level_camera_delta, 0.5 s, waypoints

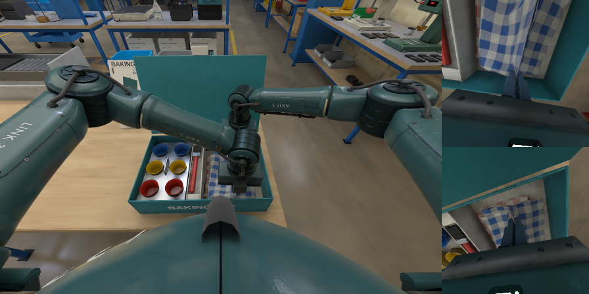R 55 460 397, -1 100 1, 100 1 -7, 3. L 48 463 235, 0 100 6, 100 1 -5, 4. Base. Head 0 49. Camera 553, 0 75 66, 100 0 0

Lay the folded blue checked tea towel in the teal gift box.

R530530498500501500497 L529531497500500500502 B500500500 E501500
